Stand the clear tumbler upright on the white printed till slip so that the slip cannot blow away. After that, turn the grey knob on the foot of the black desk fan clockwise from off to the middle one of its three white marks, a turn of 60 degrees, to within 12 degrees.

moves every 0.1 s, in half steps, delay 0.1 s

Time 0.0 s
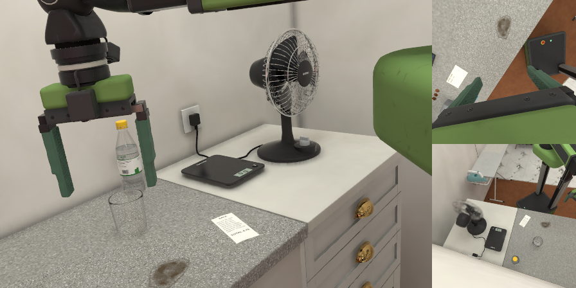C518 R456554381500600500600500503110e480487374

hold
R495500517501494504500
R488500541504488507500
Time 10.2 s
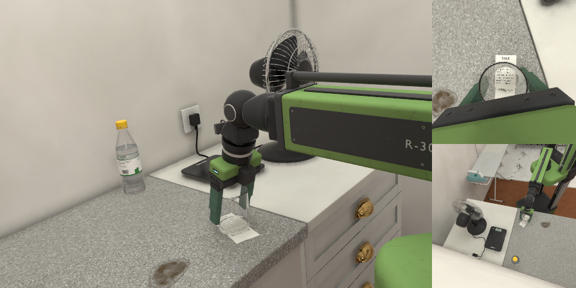C518 R494608456480595523576500565079e524545421

R500498500
hold
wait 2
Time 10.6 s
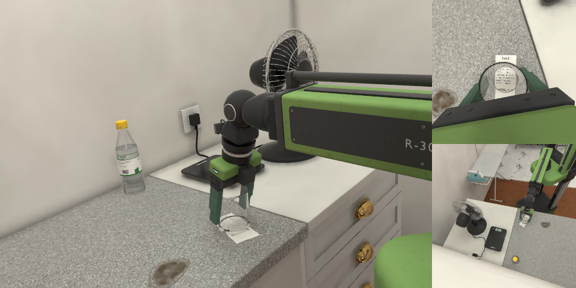C518 R494608456480595523576500565079e524544421

R500500500
hold
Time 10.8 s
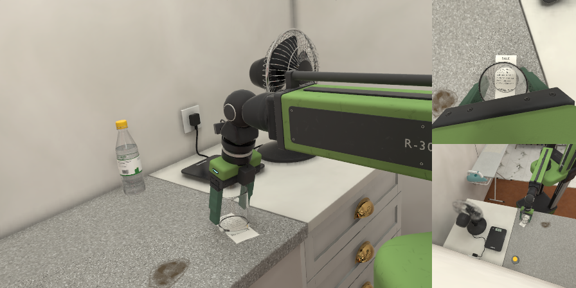C518 R494608456480595523576500565079e524544421

R500502500500500500531
hold
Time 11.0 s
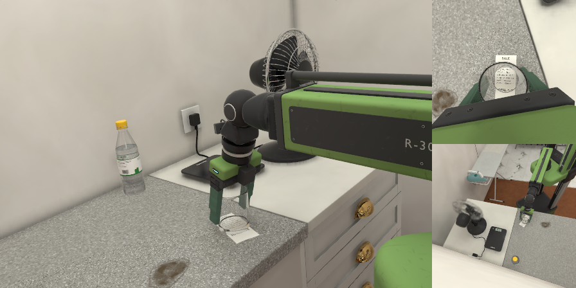C518 R494608456480595523576500565085e524544421

hold
hold
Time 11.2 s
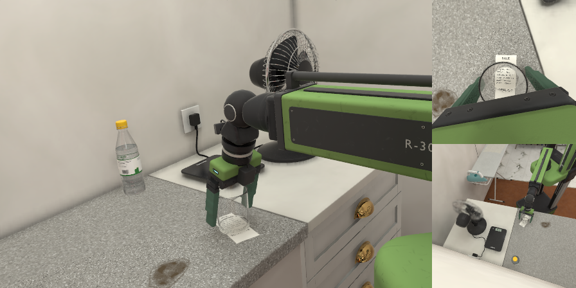C518 R494608456480595523576500565110e524545421

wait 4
R500496502
R500484502e500484500
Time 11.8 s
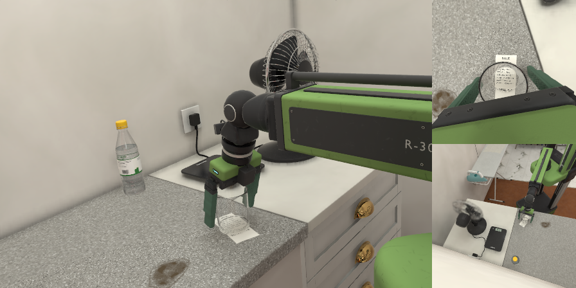C518 R494608456480595523576500565110e524545421

R500466500e500466500
R500448500e502452498
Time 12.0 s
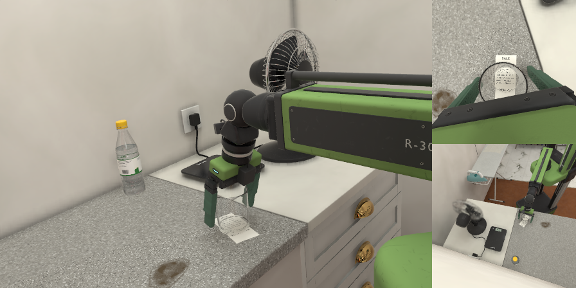C518 R494607456480595523576500565110e524543421

R500432500e505444493
R500428500e505440493
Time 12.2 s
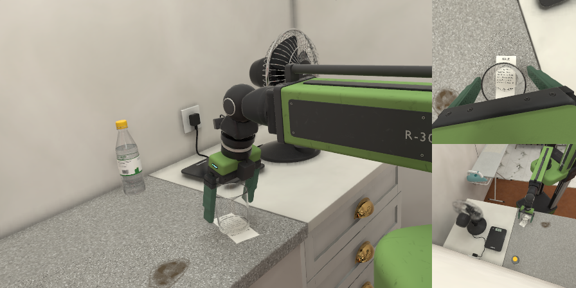C518 R494603456480595523576500565110e524538421

R500428500e505440495
R500434500e500440500
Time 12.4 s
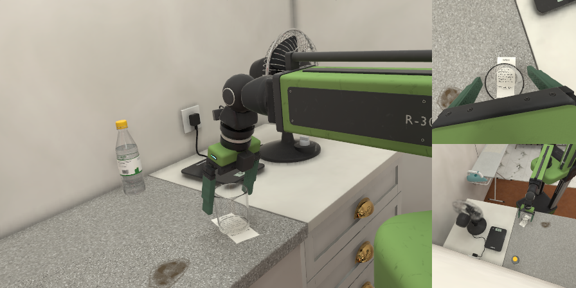C518 R494598456480595524576500565110e524533421

R500446500e495444505
R500464500e495462505
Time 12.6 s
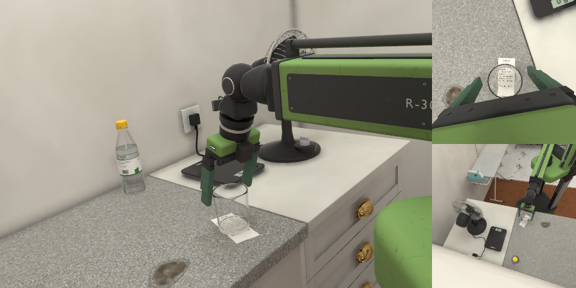C518 R494593456480595524576500565110e524528421

hold
hold
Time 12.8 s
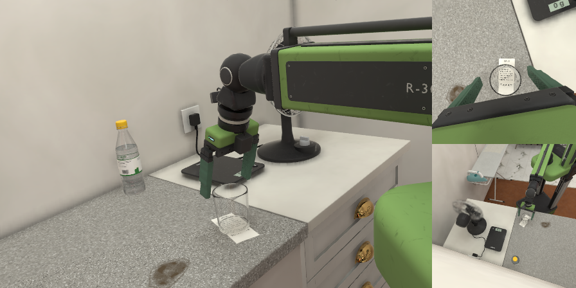C518 R494590456480595523576500565110e524526421

hold
hold
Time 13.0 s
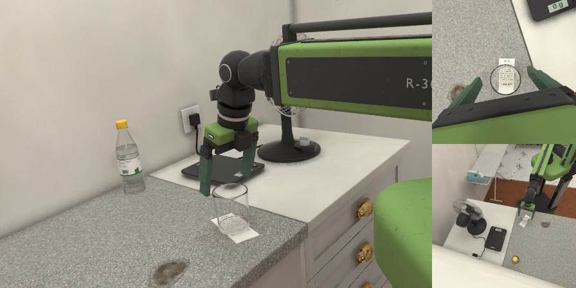C518 R494590456480595523576500565110e524526421

R518500521500496500495
R538498545500492502491
R562498573503486504500
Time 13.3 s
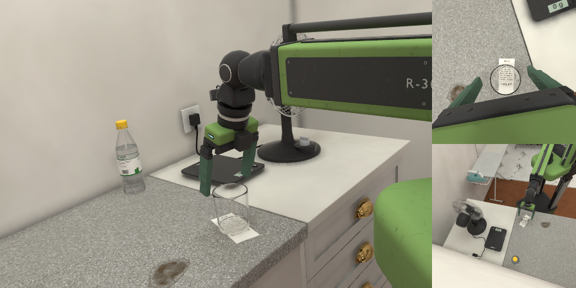C518 R495590457480595523576500565101e526526424

R578496593503482504495
R588496603503480504500
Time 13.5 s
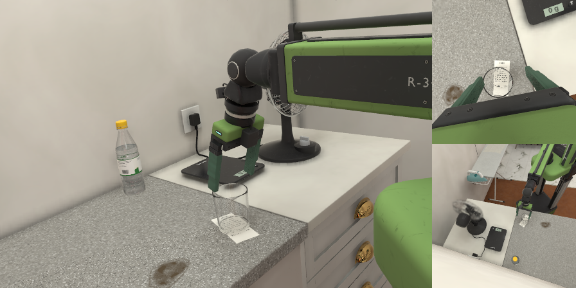C518 R500589463478595522573501569096e531526430

R591496608503480504496
R593496610505480505500
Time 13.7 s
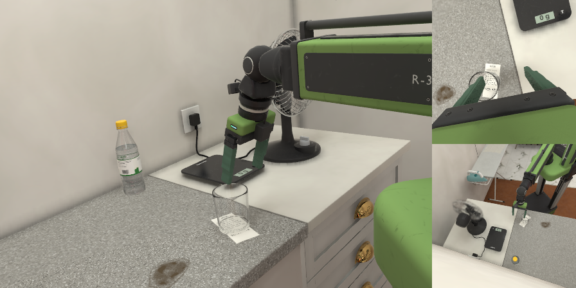C518 R508589472476595521569501573092e538526438

R593494610505480505495
R593494610505480505500
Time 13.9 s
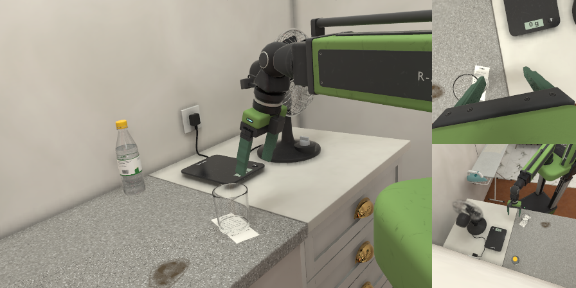C518 R515589480473594521564501577087e546526446

R593492610505480507496
R594492612506480509500
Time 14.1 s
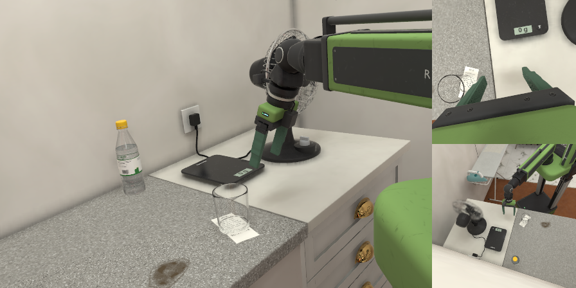C518 R523588489470593520560502580083e553526454

R593490610506480509495
R593488610506480511500
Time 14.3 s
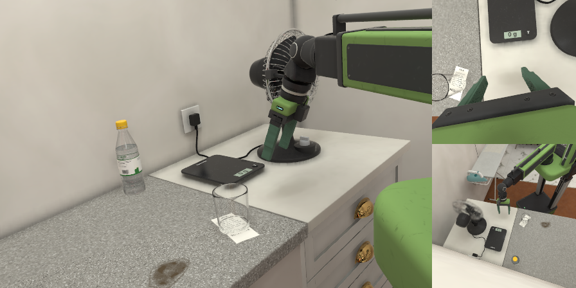C518 R530588498467592519555502584078e562526463

R591486610507480513496
R591482610507480515500
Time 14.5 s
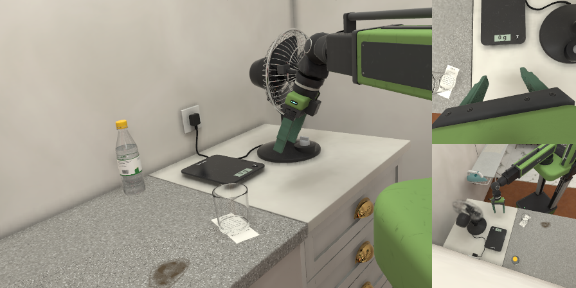C518 R538587507463591519550503587074e570526472

R591480608507480517495
R589476609510480518500
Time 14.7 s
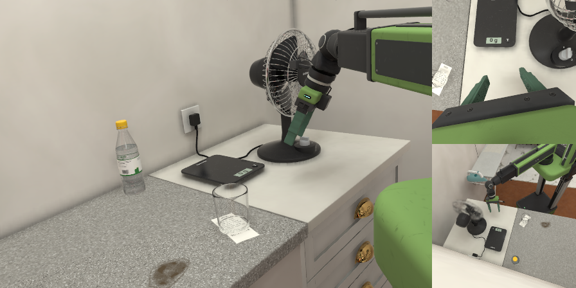C518 R545585516457589518544503590069e579526481

R589474609510480520496
R589472609510480520500
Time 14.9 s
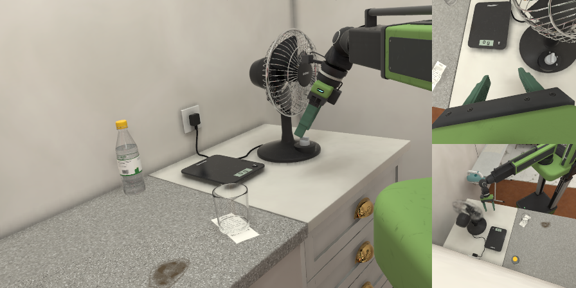C518 R553583524452586517539503592065e588526490

R589472609510482520495
R589470609510482520500
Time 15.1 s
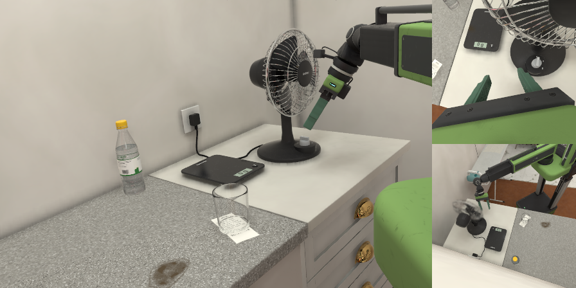C518 R560581533446583516533503594060e598526499

R588468605510482520496
R575470591510486518500
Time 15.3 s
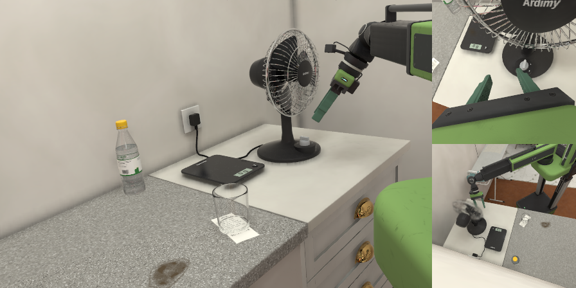C518 R567579541441579516528502596056e607526508

R559474572507488517500
R535484544
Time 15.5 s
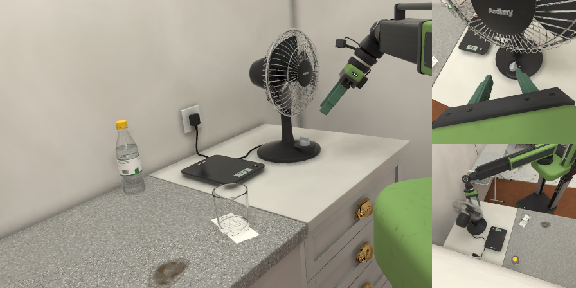C518 R574576549436576515524501597056e615526515

hold
R505498507
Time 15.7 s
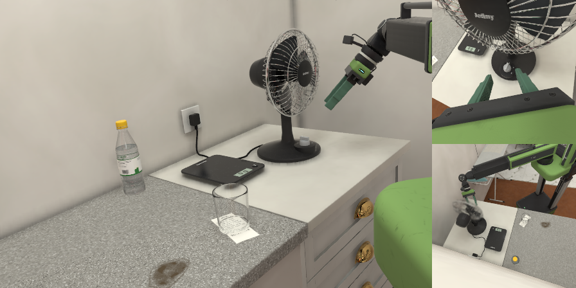C518 R577575552434574514522501598056e618526518

hold
hold
